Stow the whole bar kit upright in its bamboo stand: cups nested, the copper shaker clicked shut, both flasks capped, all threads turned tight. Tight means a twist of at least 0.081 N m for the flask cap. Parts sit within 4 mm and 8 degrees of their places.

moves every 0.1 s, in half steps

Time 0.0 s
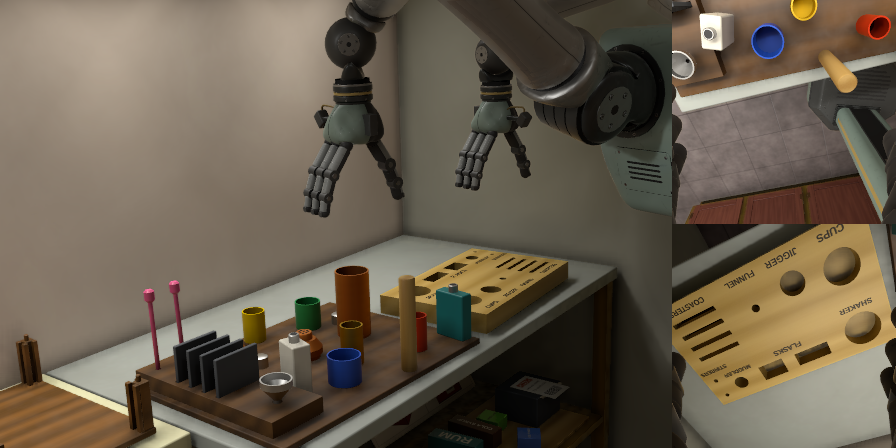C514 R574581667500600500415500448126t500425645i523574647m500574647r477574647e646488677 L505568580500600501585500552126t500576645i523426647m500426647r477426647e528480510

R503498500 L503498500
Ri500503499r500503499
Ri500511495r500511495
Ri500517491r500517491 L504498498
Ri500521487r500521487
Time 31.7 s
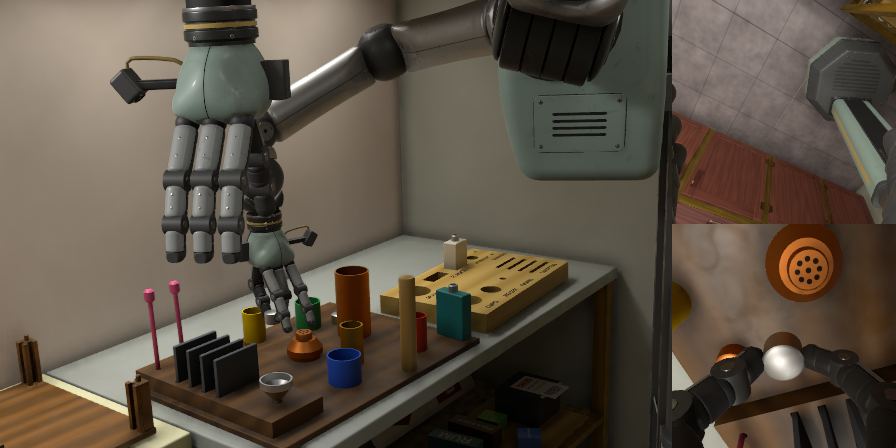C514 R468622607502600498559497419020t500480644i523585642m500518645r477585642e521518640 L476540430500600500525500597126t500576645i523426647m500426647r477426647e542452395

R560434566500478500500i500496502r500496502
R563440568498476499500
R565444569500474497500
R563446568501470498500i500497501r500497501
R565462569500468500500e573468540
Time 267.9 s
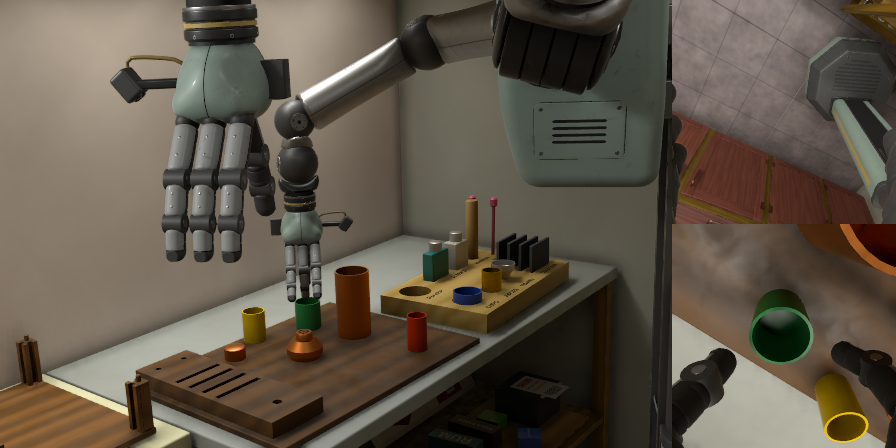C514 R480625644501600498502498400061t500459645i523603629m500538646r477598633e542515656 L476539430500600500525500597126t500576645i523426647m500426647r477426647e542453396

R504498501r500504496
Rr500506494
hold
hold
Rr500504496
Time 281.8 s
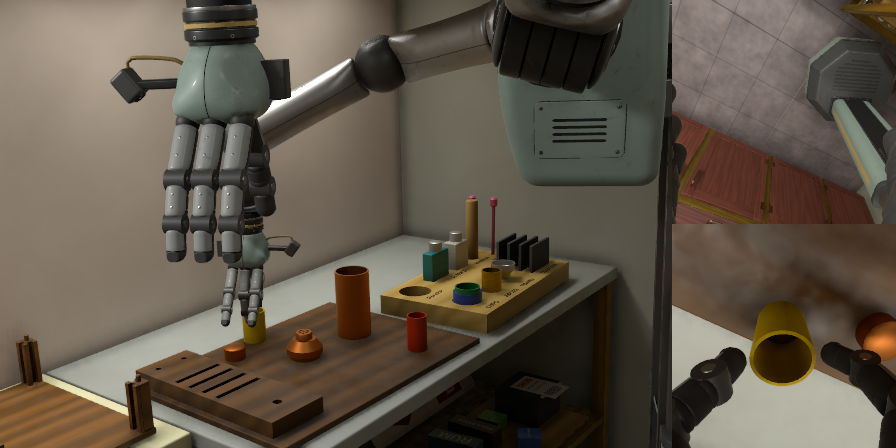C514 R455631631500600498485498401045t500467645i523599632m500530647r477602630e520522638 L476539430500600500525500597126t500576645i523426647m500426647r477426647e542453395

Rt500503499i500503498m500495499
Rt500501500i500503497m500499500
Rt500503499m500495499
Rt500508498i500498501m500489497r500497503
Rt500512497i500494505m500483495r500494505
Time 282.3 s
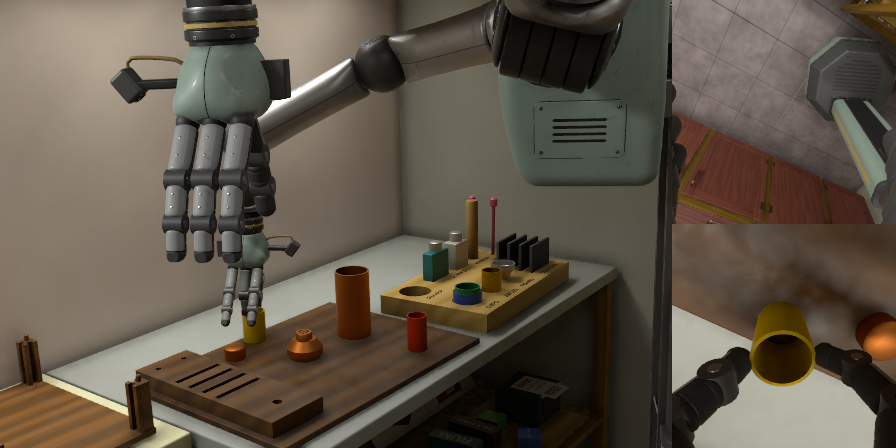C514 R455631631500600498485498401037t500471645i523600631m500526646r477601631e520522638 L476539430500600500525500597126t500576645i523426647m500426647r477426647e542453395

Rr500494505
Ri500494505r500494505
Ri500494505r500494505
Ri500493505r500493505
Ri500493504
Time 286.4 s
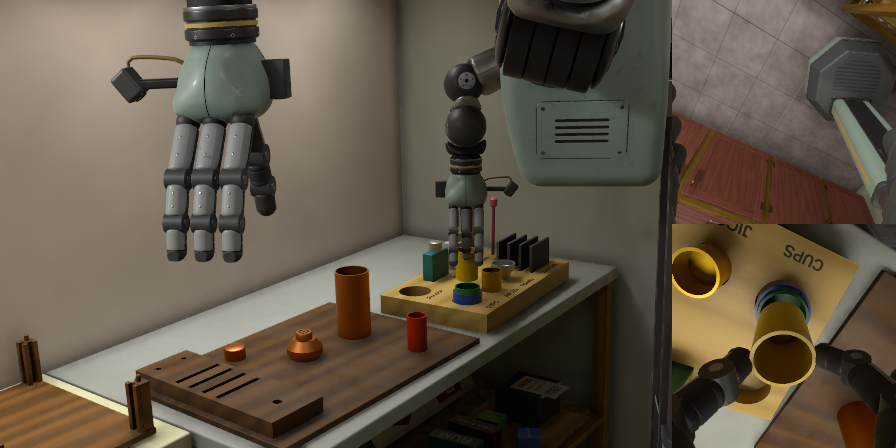C514 R557612651499600498484498401036t500471644i523577645m500525646r477580645e622507656 L476539430500600500525500597126t500576645i523426647m500426647r477426647e541453396

R502506497
R502508497
R502508497
R502510497
R501510498
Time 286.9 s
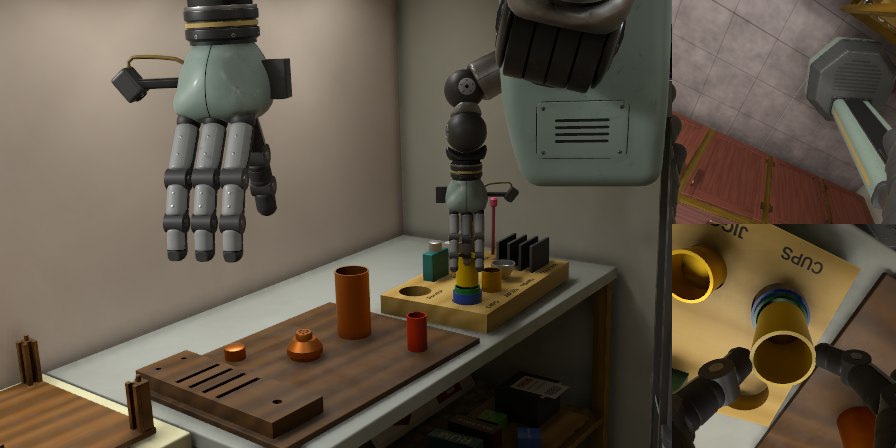C514 R557615650500600498485498401036t500471644i523577645m500525646r477580645e621507657 L476539430500600500525500597126t500576645i523426647m500426647r477426647e541453396

R503510500
R503510500
R501510498e497508500
R501510498
R501508498
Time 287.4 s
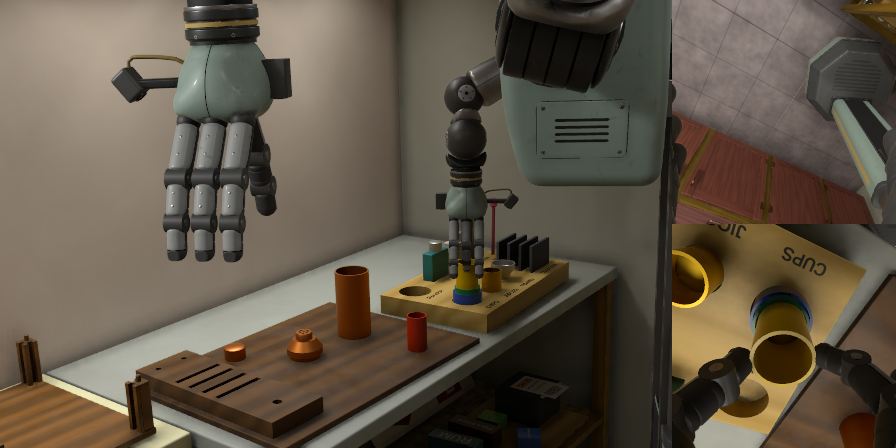C514 R557618650499600498485498401036t500471644i523577645m500525646r477580645e620508657 L476539430500600500525500597126t500576645i523426647m500426647r477426647e541453396

R503508500
R503510500
R501510498
R501510498
R503510500
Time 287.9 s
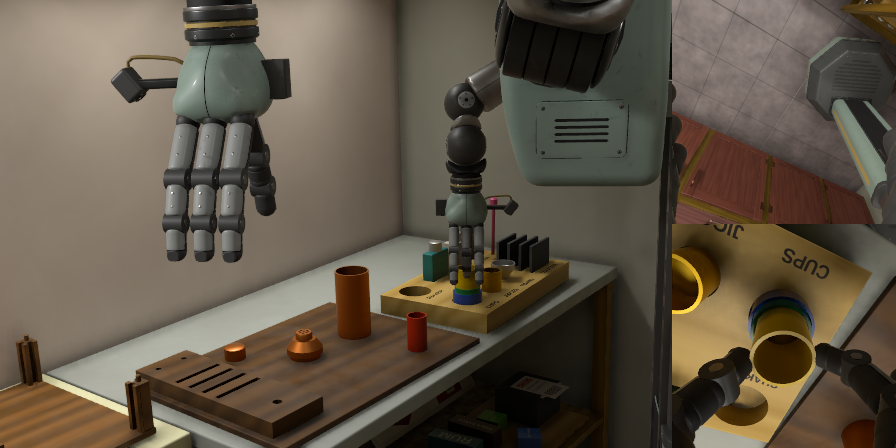C514 R557621650500600498484498401036t500471644i523577645m500525646r477580645e619508658 L476539430500600500525500597126t500576645i523426647m500426647r477426647e541453396

R501510498
R501508498
R501508498
R501510498
R502510501
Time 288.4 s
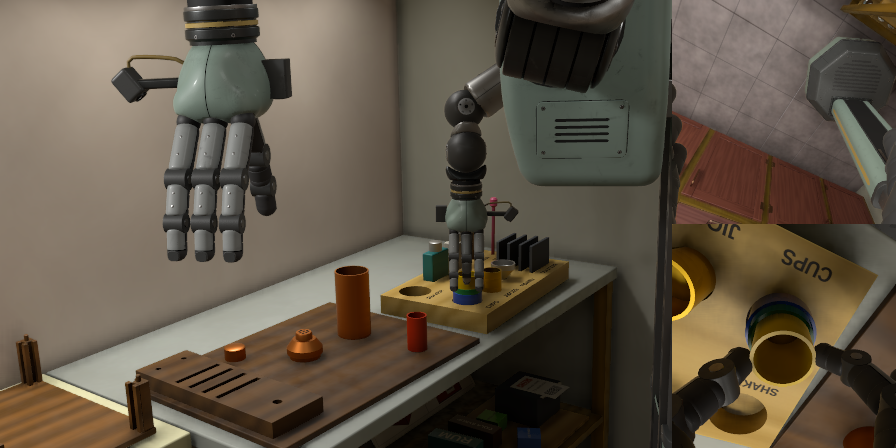C514 R557625650500600498485498401036t500471644i523577645m500525646r477580645e617508659 L476539430500600500525500597126t500576645i523426647m500426647r477426647e541453396

R502510501
R501510498
R501510498
R503510500
R501508498
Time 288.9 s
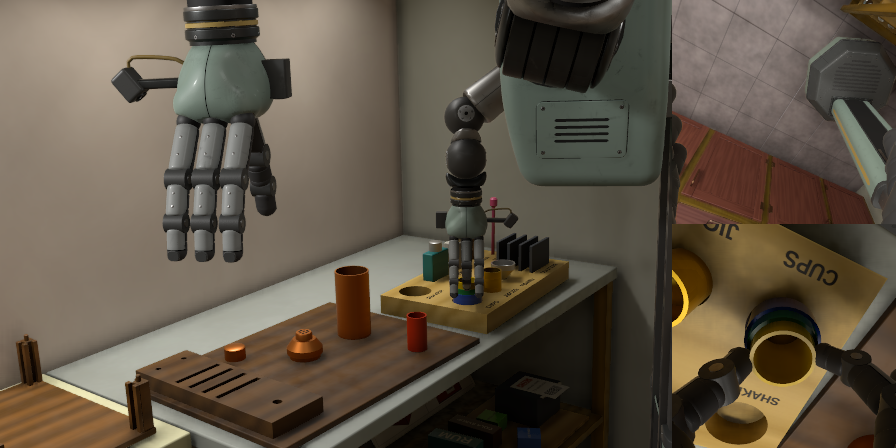C514 R557628650500600498485498401036t500471644i523577645m500525646r477580645e615508660 L476539430500600500525500597126t500576645i523426647m500426647r477426647e541453396

R501506498
R501498498
R503498500
hold
hold
hold
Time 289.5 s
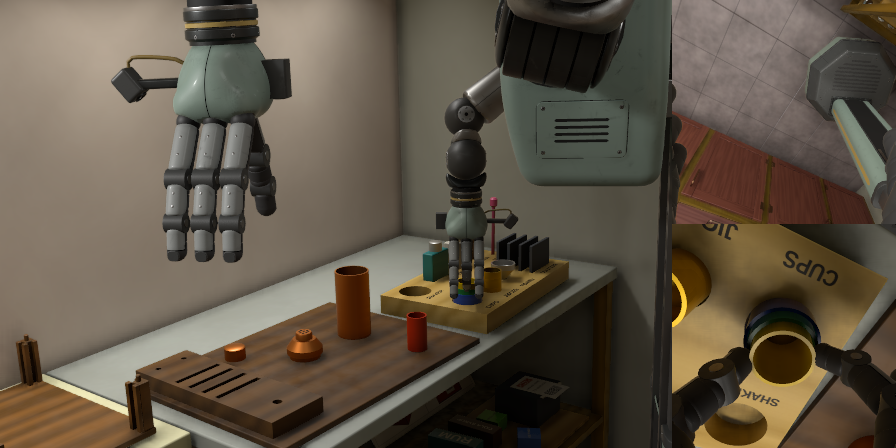C514 R557628650499600498485498401036t500471645i523577645m500525646r477580645e614508660 L476539430500600500525500597126t500576645i523426647m500426647r477426647e541453396

hold
Rm500486497r500501499
R501500498500502500500t500505499m500494499
Rt500499500m500499500r500500501
Rm500501500r500500501
Rt500499500r500499501
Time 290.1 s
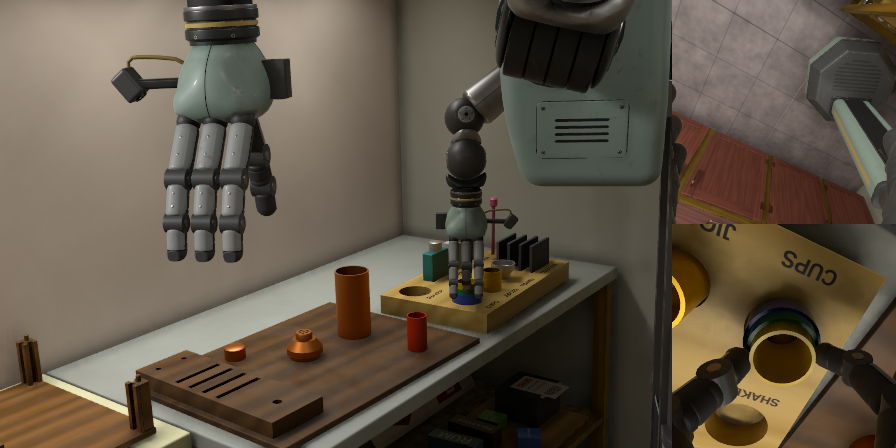C514 R557628650499600498484498401039t500470645i523577645m500527646r477581645e614508660 L476539430500600500525500597126t500576645i523426647m500426647r477426647e541453396

R503498500t500499500m500501500r500501499
R503496500t500498500i500502499m500502500r500502499
R501490498t500496500m500504500r500504498
R500476500r500503498
R494462501500498500500i500510495m500503500r500510494
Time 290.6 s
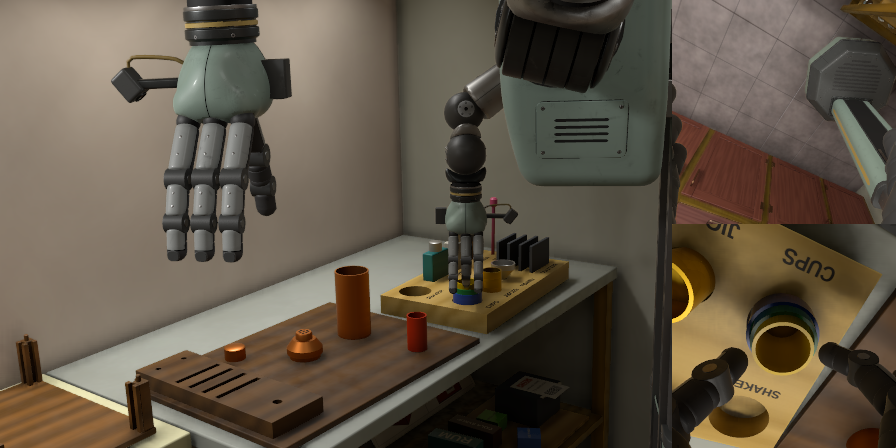C514 R557624650500600498484498401046t500467645i523579644m500531646r477580645e616508659 L476539430500600500525500597126t500576645i523426647m500426647r477426647e541453396

R467454499i500516491m500502500r500516489
R436456497
R409470489i500512492
R401488477i500509493m500501500r500507495
R415498450i500508494
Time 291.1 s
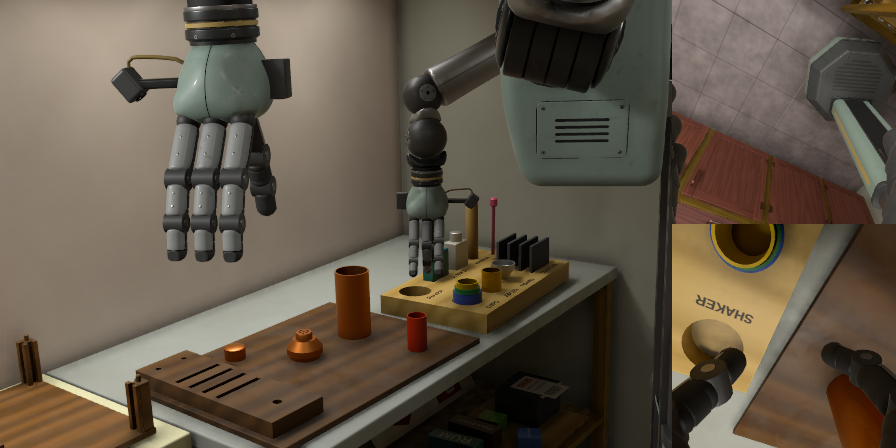C514 R536617647500600498485498401048t500466645i523598632m500532646r477594637e601508664 L476539430500600500525500597126t500576645i523426647m500426647r477426647e541453396

R434500422
R463502402r500504497
R485506391r500504497e418504504
R499510392r500504497e422508499
R503510403r500504496e425514494
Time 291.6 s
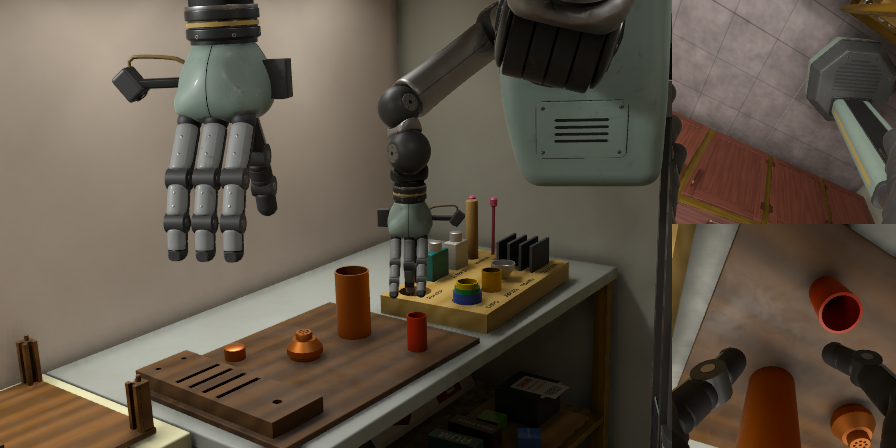C514 R529619620500600498485498401049t500466645i523602629m500532646r477599632e577510666 L476539430499600500525500597126t500576645i523426647m500426647r477426647e542453396

R507516424498498499500r500504496e435516492
R505518448
R504512475
R503504492
hold
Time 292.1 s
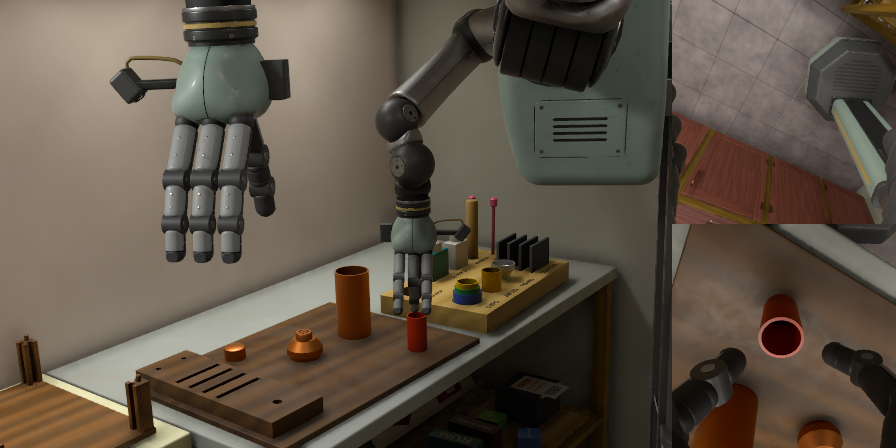C514 R529622610500600498485498401049t500466645i523602629m500532646r477603629e566514664 L476539430500600500525500597126t500576645i523426647m500426647r477426647e542453395

hold
hold
hold
hold
R500498503
